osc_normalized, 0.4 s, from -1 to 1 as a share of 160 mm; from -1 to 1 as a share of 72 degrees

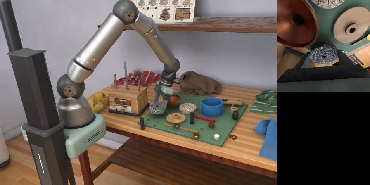R 373 -229 54, -28 24 -93, -66 -75 1, 85. Base. Camera -669 -827 649, 76 52 -39, 53 -84 -8

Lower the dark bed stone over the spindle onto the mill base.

[-0.005, 0.008, 0.569, -0.002, -0.004, 0.148, -0.37, 0.000, 0.000, 0.000]
